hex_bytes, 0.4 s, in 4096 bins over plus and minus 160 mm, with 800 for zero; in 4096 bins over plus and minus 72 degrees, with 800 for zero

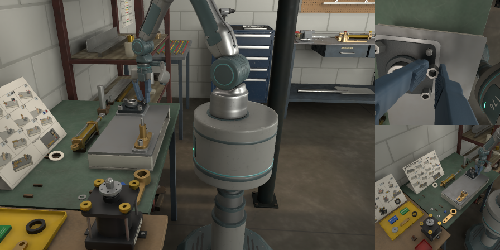R -194 499 1397, 1 100 -1, 96 -1 -26, 18. Base. Camera 1441, 0 41 91, 100 0 0

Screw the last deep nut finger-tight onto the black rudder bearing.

8297E980A7FD8007F1FFF800800800
